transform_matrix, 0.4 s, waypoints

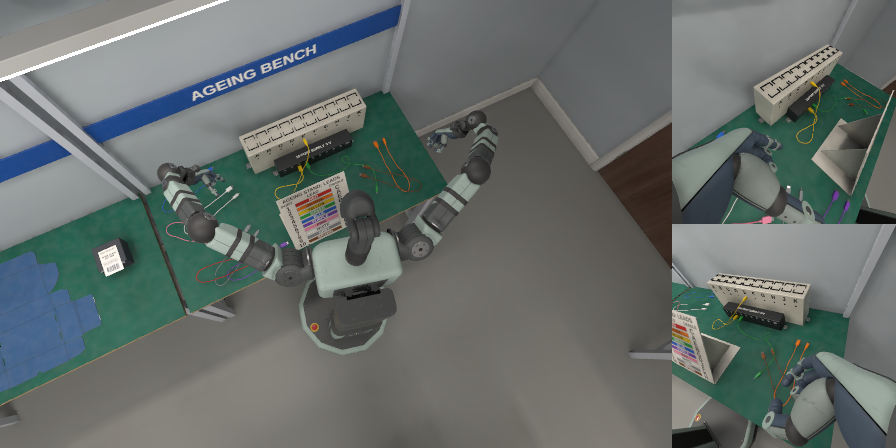R 447 -414 1132, -55 55 -63, 83 24 -51, 10, tips 14 23 91, 15 56 91, 5 36 62, -9 34 55. L 449 418 1146, -54 -60 -59, -81 18 55, 60, tips 12 11 103, 13 -88 104, 5 -37 62, -8 -34 55. Base. Camera -194 143 2523, 29 -8 -95, -21 -98 2
right matrix: 0.126 0.826 -0.550 0.447 0.800 0.243 0.549 -0.414 0.587 -0.509 -0.630 1.132; gripper: 0.010; thumb: 0.014 0.023 0.091; index: 0.015 0.056 0.091; middle: 0.005 0.036 0.062; ring: -0.009 0.034 0.055
left matrix: 0.224 -0.813 -0.537 0.449 -0.780 0.180 -0.599 0.418 0.584 0.553 -0.594 1.146; gripper: 0.060; thumb: 0.012 0.011 0.103; index: 0.013 -0.088 0.104; middle: 0.005 -0.037 0.062; ring: -0.008 -0.034 0.055
base: 0.000 0.000 0.000

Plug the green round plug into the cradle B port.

right matrix: -0.285 0.766 -0.576 0.458 0.784 0.532 0.320 -0.362 0.551 -0.360 -0.753 1.054; index: 0.015 0.055 0.092
left matrix: 0.225 -0.813 -0.538 0.450 -0.780 0.180 -0.599 0.419 0.584 0.554 -0.593 1.146; thumb: 0.012 0.010 0.103; index: 0.012 -0.089 0.104
